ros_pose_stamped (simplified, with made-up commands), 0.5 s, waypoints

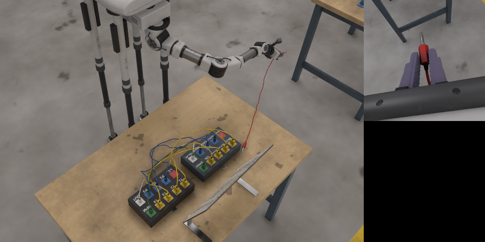R 632 655 82, 17 80 -57, 98 -22 -1, 16. Base. Camera 1512 -1082 1649, -45 45 -77, 70 72 1
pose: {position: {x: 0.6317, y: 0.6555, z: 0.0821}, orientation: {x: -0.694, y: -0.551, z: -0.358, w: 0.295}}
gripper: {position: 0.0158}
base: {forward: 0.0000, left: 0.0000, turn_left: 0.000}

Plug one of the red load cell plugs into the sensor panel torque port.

pose: {position: {x: 0.6630, y: 0.4974, z: 0.1869}, orientation: {x: -0.645, y: -0.637, z: -0.375, w: 0.192}}
gripper: {position: 0.0000}
base: {forward: 0.0001, left: -0.0002, turn_left: 0.000}
